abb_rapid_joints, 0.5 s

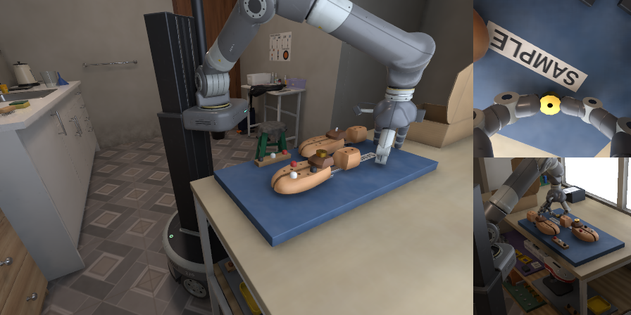R joints 40 50 42 82 -56 73 -85, 678 -144 31, 0 0 -100, 28 96 0, 21, tips 0 -26 157, 30 115 164, 0 19 160, -30 116 164. Torso joints 652. Base. Camera 497 -854 343, -34 83 -43, 93 36 -5
MoveAbsJ [40.0,49.6,42.4,82.5,-55.6,72.5,-84.9], vmax, fine, tool0;
g_MoveTo 20.8;
Set_thumb [0.0,-25.5,157.3];
Set_index [30.3,115.4,163.9];
Set_middle [0.0,18.6,159.7];
Set_ring [-30.3,116.1,164.1];
Set_torso [651.6];
Set_base [0.0,0.0,0.0];

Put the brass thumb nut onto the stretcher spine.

MoveAbsJ [40.0,49.2,42.4,82.4,-55.5,73.0,-85.2], vmax, fine, tool0;
g_MoveTo 5.8;
Set_thumb [0.0,-20.6,155.9];
Set_index [30.3,103.2,171.6];
Set_middle [0.0,10.6,156.7];
Set_ring [-30.3,104.1,171.8];
